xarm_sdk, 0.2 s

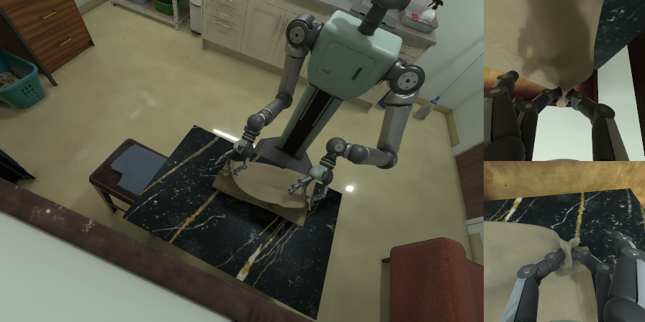R 643 -183 855, 78 8 -62, 10 -99 1, 1, tips 0 -6 143, 23 78 145, 0 13 144, -23 78 145. L 608 151 921, 77 7 -64, -9 100 0, 0, tips 0 10 143, 23 -78 145, 0 -8 146, -23 -77 145. Base. Camera 1077 -34 1709, -50 -14 -85, -50 85 15
right.set_servo_cartesian([643.2, -182.6, 854.9, 179.5, -51.8, 6.2])
right.set_gripper_position(4)
right.move_thumb(0.0, -5.7, 143.4)
right.move_index(23.0, 77.8, 144.7)
right.move_middle(0.0, 12.7, 143.7)
right.move_ring(-23.0, 77.7, 145.3)
left.set_servo_cartesian([608.5, 150.9, 921.3, 179.9, 50.5, -174.7])
left.set_gripper_position(0)
left.move_thumb(0.0, 9.6, 143.4)
left.move_index(23.0, -77.5, 144.9)
left.move_middle(0.0, -7.7, 145.8)
left.move_ring(-23.0, -77.4, 145.3)
base.move(0.0, 0.0, 0.0)

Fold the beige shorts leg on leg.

right.set_servo_cartesian([637.2, -182.6, 848.5, 179.4, -54.6, 6.3])
right.set_gripper_position(1)
right.move_thumb(0.0, 19.3, 127.2)
right.move_index(23.0, 77.9, 144.7)
right.move_middle(0.0, -23.0, 121.6)
right.move_ring(-23.0, 77.7, 145.4)
left.set_servo_cartesian([593.5, 149.4, 910.6, 179.9, 52.5, -174.6])
left.move_thumb(0.0, -16.5, 128.2)
left.move_index(23.0, -77.9, 144.9)
left.move_middle(0.0, 31.4, 117.1)
left.move_ring(-23.0, -77.9, 144.9)
